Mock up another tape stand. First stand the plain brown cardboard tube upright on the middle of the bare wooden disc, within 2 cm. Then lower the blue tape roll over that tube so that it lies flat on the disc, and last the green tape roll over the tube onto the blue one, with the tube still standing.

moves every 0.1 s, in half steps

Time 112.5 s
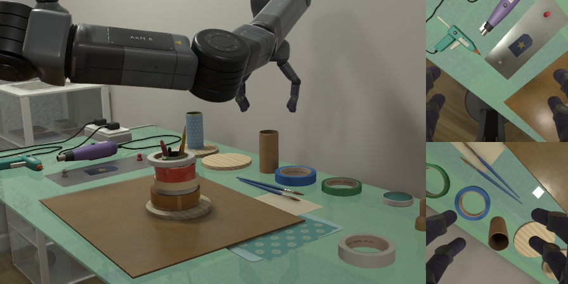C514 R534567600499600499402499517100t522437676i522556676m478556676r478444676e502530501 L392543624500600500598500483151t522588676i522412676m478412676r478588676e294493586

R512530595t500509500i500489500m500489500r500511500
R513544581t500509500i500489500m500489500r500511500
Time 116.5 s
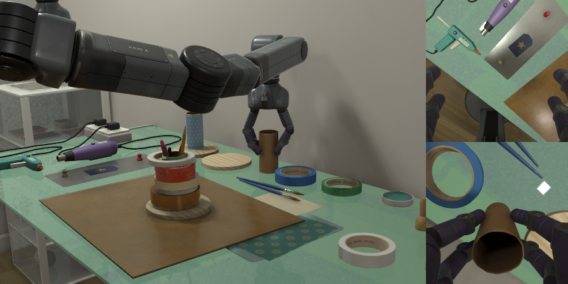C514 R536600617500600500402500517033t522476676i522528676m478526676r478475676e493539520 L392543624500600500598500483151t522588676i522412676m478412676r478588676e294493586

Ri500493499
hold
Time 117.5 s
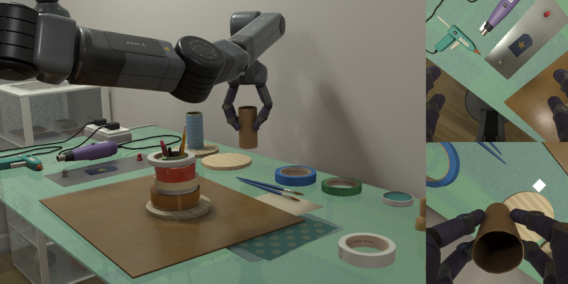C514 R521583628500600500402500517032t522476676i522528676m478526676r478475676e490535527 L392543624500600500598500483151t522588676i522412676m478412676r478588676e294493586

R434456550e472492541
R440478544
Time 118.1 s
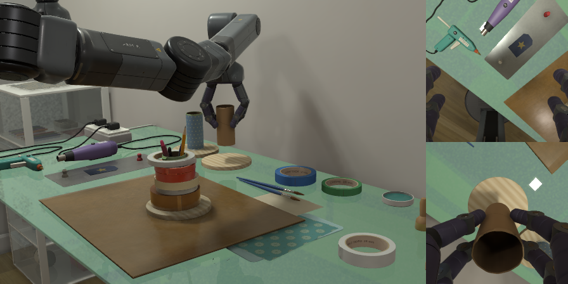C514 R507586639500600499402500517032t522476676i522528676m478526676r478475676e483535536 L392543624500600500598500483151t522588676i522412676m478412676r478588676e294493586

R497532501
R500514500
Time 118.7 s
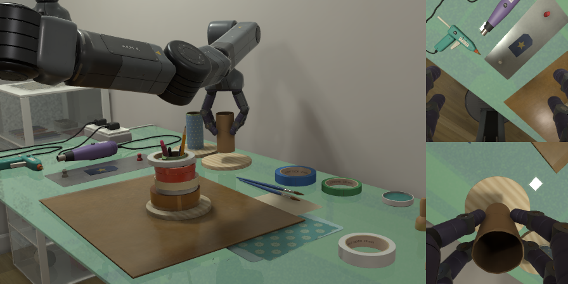C514 R507591639500600500402500517032t522476676i522528676m478526676r478475676e483537536 L392543624500600500598500483151t522588676i522412676m478412676r478588676e294493586

R500526500
R500524500
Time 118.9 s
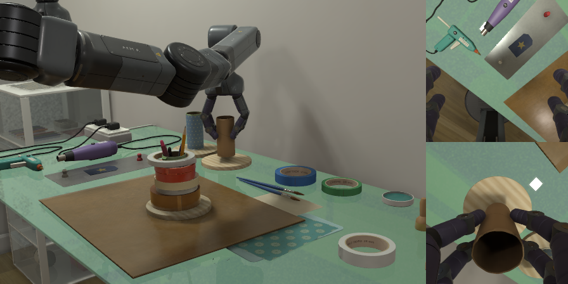C514 R507594639500600500402500517032t522476676i522528676m478526676r478475676e482538536 L392543624500600500598500483151t522588676i522412676m478412676r478588676e294493586

R498520499
R497516501t500504499i500495499m500496499
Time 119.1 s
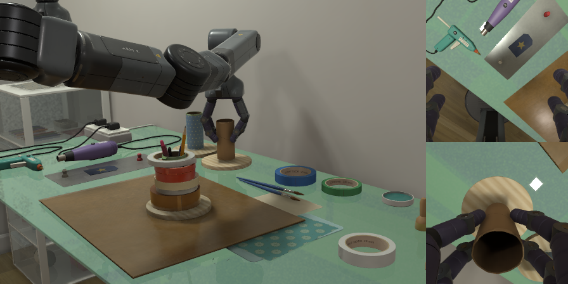C514 R507596639500600500402500517033t522476676i522528676m478526676r478475676e482539536 L392543624500600500598500483151t522588676i522412676m478412676r478588676e294493586

Rt500501500i500498500m500499500r500501500
R500502500t500499500i500501500m500501500r500499500
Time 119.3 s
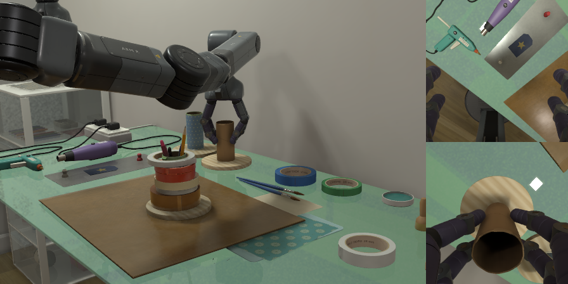C514 R507597639500600500402500517034t522475677i522528677m478526676r478474676e482539536 L392543624500600500598500483151t522588676i522412676m478412676r478588676e294493586

Rt500498500i500502500m500502500r500498500
Rt500497500i500503500m500503500r500497500
Rt500496500i500504500m500504500r500495500
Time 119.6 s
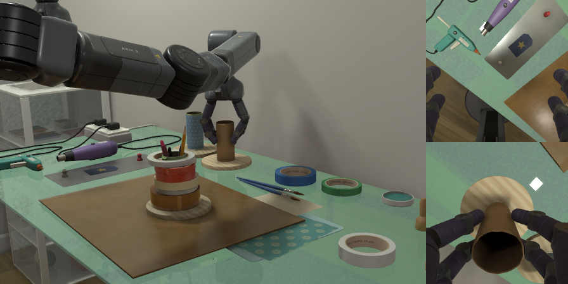C514 R507597639500600500402500517037t522473677i522530677m478528676r478473676e482540536 L392543624500600500598500483151t522588676i522412676m478412676r478588676e294493586

Rt500488500i500511500m500512500r500488500
Rt500481499i500518499m500519500r500481500
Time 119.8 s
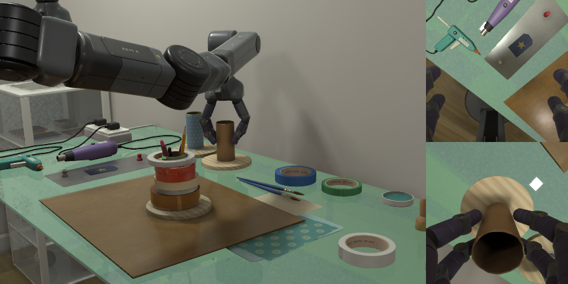C514 R507597639500600500402500517046t522468677i522534677m478532676r478468676e482540536 L392543624500600500598500483151t522588676i522412676m478412676r478588676e294493586

Ri500513499m500515500
hold
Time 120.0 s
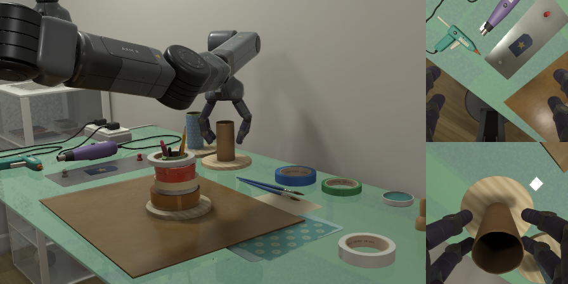C514 R507597639500600500402500517071t522455676i522545676m478544676r478456676e482540536 L392543624500600500598500483151t522588676i522412676m478412676r478588676e294493586

hold
hold
hold
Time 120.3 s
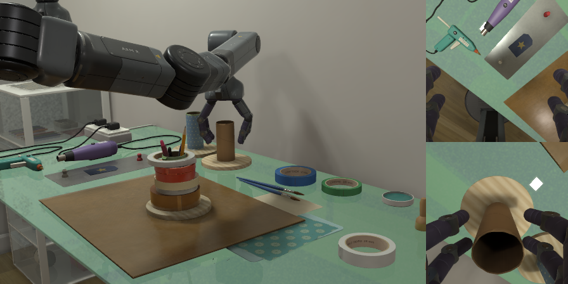C514 R507597639500600500402500517075t522453676i522547676m478547676r478453676e482540536 L392543624500600500598500483151t522588676i522412676m478412676r478588676e294493586

hold
R500484500
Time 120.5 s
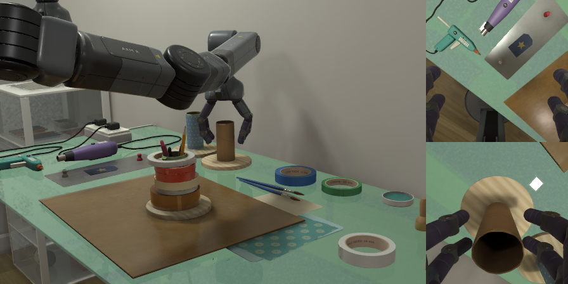C514 R507597639500600500402500517075t522453676i522547676m478547676r478453676e482540536 L392543624500600500598500483151t522588676i522412676m478412676r478588676e294493586

R500464500
R500438500
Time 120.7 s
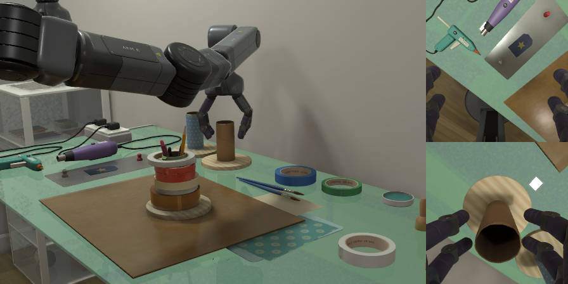C514 R507592639500600500402500517075t522453676i522547676m478547676r478453676e483538536 L392543624500600500598500483151t522588676i522412676m478412676r478588676e294493586

R502422497t500496500i500504500m500504500r500496500
R511424488t500494500i500506500m500506500r500494500
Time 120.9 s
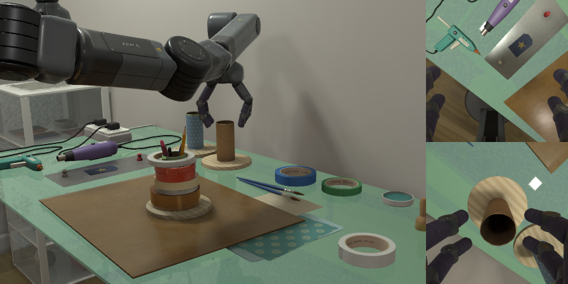C514 R507583638500600500402500517079t522451676i522549676m478549676r478451676e483535536 L392543624500600500598500483151t522588676i522412676m478412676r478588676e294493586

R524440475500498500500t500497500i500504500m500504500r500496500
R545462454499496502500t500492500i500508500m500508500r500492500
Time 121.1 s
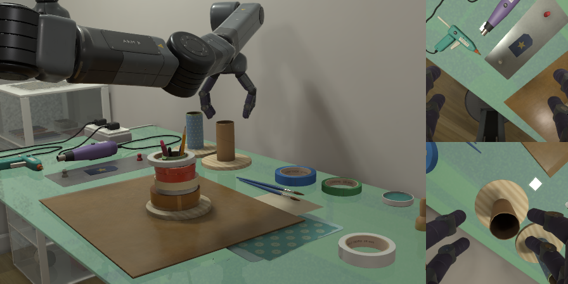C514 R511577635500600500401500516084t522448676i522552676m478552676r478448676e485533534 L391543624500600500598500483151t522588676i522412676m478412676r478588676e294493586

R563482439499496502500t500496500i500504500m500504500r500496500
R569500431t500490500i500510500m500510500r500490500
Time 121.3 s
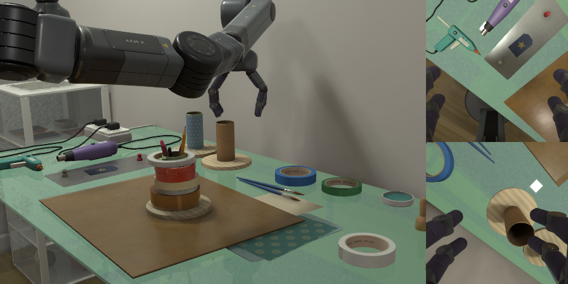C514 R518576628500600500401500515093t522444676i522556676m478556676r478444676e489533529 L392543624500600500598500483151t522588676i522412676m478412676r478588676e294493586

R570514430500496500500t500497500i500504500m500504500r500496500
R570522430t500490500i500511500m500511500r500489500
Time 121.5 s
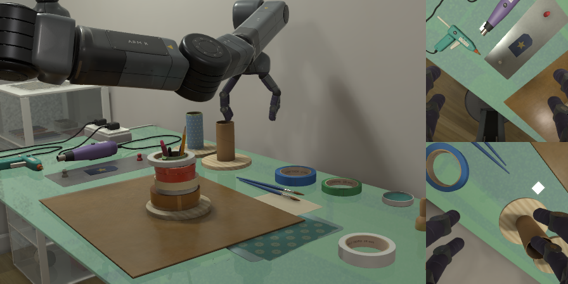C514 R526578620500600500401500513101t522440676i522560676m478560676r478440676e493533522 L392543624500600500598500483151t522588676i522412676m478412676r478588676e294493586

R568526430500496500500t500492500i500509500m500509500r500491500
R567532432t500493500e521512447
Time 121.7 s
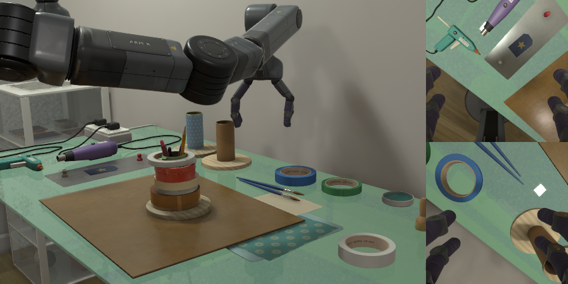C514 R534581612500600501401500512115t522433676i522567676m478567676r478433676e496534516 L392543624500600500598500483151t522588676i522412676m478412676r478588676e294493586

R567538432500496500500
R565546436
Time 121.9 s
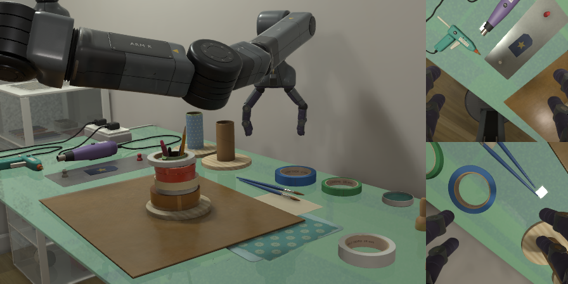C514 R541585605500600501401500511117t522432676i522568676m478568676r478432676e498535510 L392543624500600500598500483151t522588676i522412676m478412676r478588676e294493586

R560552440500498500500
R549564452498498499500
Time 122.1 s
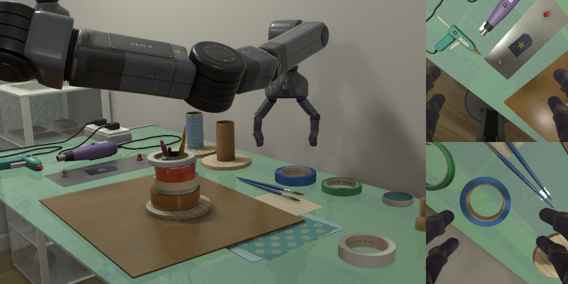C514 R548592599500600500400500510118t522432676i522568676m478568676r478432676e500536505 L392543624500600500598500483151t522588676i522412676m478412676r478588676e294493586

R537568464498498499500
R519558479500498500500
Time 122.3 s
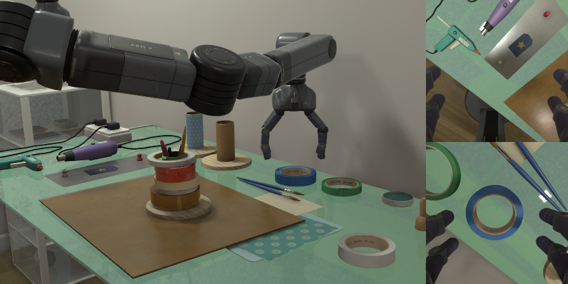C514 R551599595500600500400500509118t522432676i522568676m478568676r478432676e500537503 L392543624500600500598500483151t522588676i522412676m478412676r478588676e294493586

R508540491
R501518498
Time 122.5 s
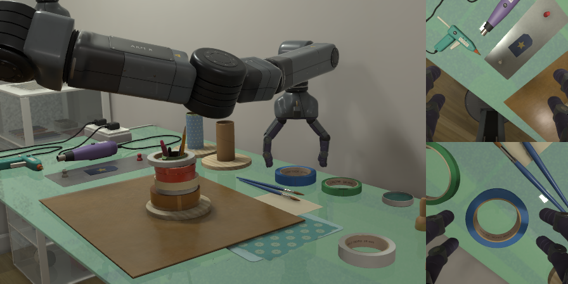C514 R552603595500600500400500509118t522432676i522568676m478568676r478432676e500538502 L392543624500600500598500483151t522588676i522412676m478412676r478588676e294493586

hold
hold
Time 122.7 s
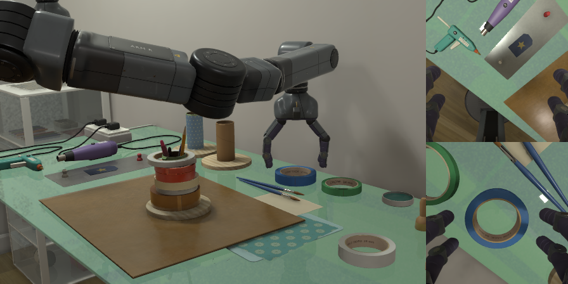C514 R551603595500600500400500509118t522432676i522568676m478568676r478432676e500538502 L392543624500600500598500483151t522588676i522412676m478412676r478588676e294493586

R500500500
R500502500
R500508500
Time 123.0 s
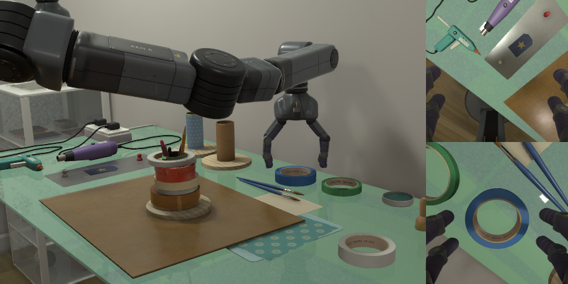C514 R552603595500600500400500509118t522432676i522568676m478568676r478432676e500538502 L392543624500600500598500483151t522588676i522412676m478412676r478588676e294493586

R500518500
R500528500
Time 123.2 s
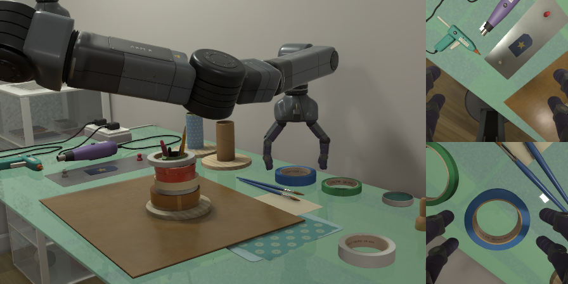C514 R552605595500600500400500509118t522432676i522568676m478568676r478432676e500539502 L392543624500600500598500483151t522588676i522412676m478412676r478588676e294493586

R500536500t500506500i500496500m500497500r500503500
R498532499t500507500i500495500m500496500r500504500
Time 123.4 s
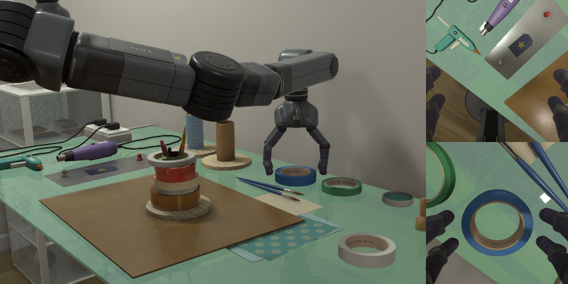C514 R552609595500600500400500509116t522433676i522568676m478568676r478432676e499540502 L392543624500600500598500483151t522588676i522412676m478412676r478588676e294493586

R498522499
R500510500t500501500i500495500m500496500r500504500
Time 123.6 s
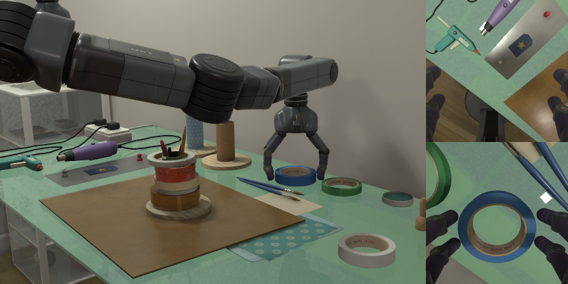C514 R551612595500600500400500509107t522438676i522564676m478565676r478435676e499541502 L392543624500600500598500483151t522588676i522412676m478412676r478588676e294493586

R500502500i500495500m500496500r500504500
Rt500501500i500495500m500496500r500504500
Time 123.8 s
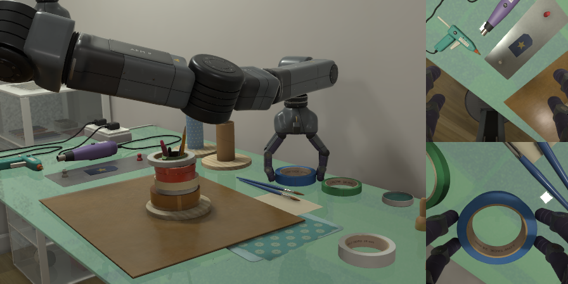C514 R551612595500600500400500509104t522438676i522561676m478563676r478437676e499541503 L392543624500600500598500483151t522588676i522412676m478412676r478588676e294493586

Rt500502500i500495500m500496500r500504500
Rt500503500i500495500m500496500r500504500
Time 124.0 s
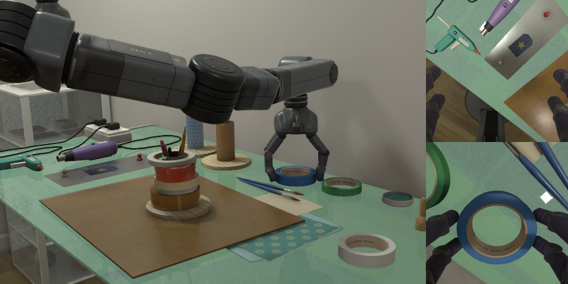C514 R551612595500600500400500509100t522439676i522558676m478560676r478440676e499541502 L392543624500600500598500483151t522588676i522412676m478412676r478588676e294493586

Rt500503500i500495500m500496500r500504500
Rt500503500i500499500m500496500r500504500
Rt499500500m500496500r500499500
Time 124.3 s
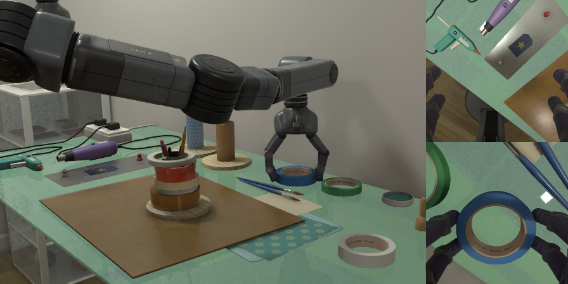C514 R552612595500600500400500509098t522440676i522557676m478556676r478441676e499541502 L392543624500600500598500483151t522588676i522412676m478412676r478588676e294493586

Rt500498500m500496500r500499500
Rm500500499
Rt500504500i500495500m500496500r500506500
Rt500509500i500490500m500491500r500511500
Ri500490500r500511500
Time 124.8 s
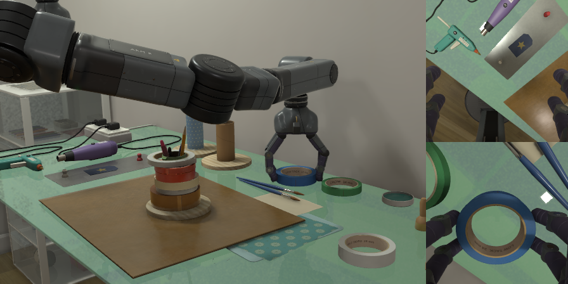C514 R552612595500600500400500509095t522442676i522556676m478554676r478442676e499541502 L392543624500600500598500483151t522588676i522412676m478412676r478588676e294493586

R495492504i500490500m500491500
R489484512
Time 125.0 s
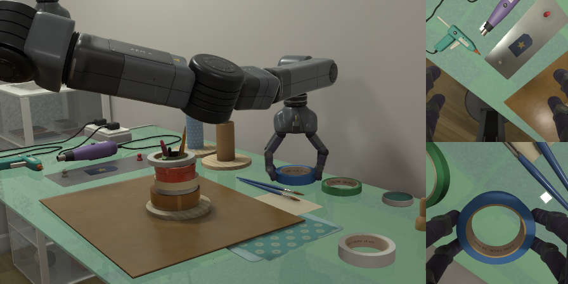C514 R551611595500600500400500509094t522442676i522555676m478554676r478443676e499541503 L392543624500600500598500483151t522588676i522412676m478412676r478588676e294493586

R476468521
R465452533
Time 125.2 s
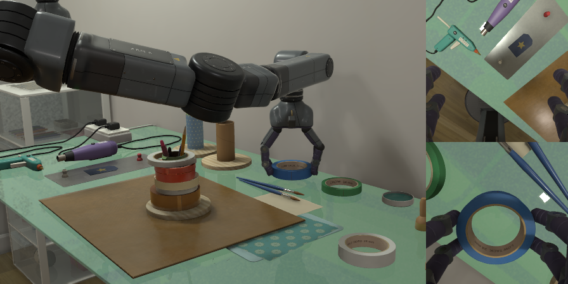C514 R548607598500600500400500509094t522442676i522555676m478554676r478443676e499540503 L392543624500600500598500483151t522588676i522412676m478412676r478588676e294493586

R457438542500502500500
R450432547
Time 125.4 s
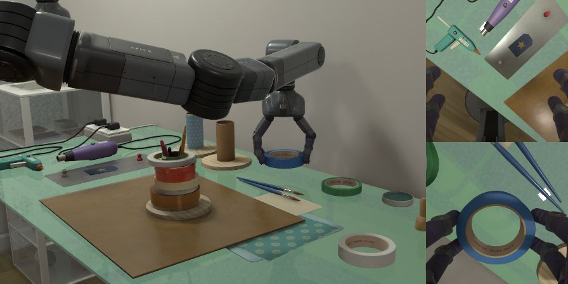C514 R543600603500600500400500510094t522442676i522555676m478554676r478443676e499539506 L392543624500600500598500483151t522588676i522412676m478412676r478588676e294493586

R448428551500502500500
R448428551500504500500
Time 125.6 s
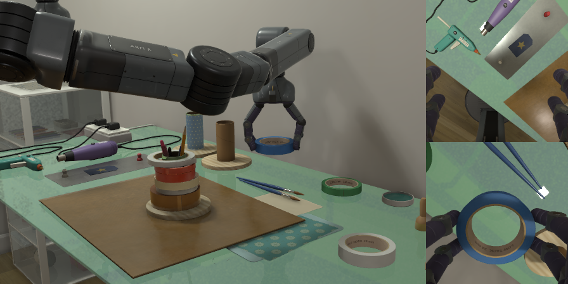C514 R537592609500600501401500511094t522442676i522555676m478554676r478443676e498538509 L392543624500600500598500483151t522588676i522412676m478412676r478588676e294493586

R447428552499504502500
R447430552497504501500
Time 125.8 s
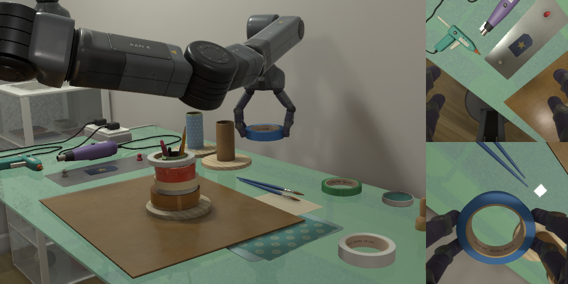C514 R532585614500600500401500512094t522442676i522555676m478554676r478443676e496536515 L392543624500600500598500483151t522588676i522412676m478412676r478588676e294493586

R446432554500504500500
R443434555500504500500
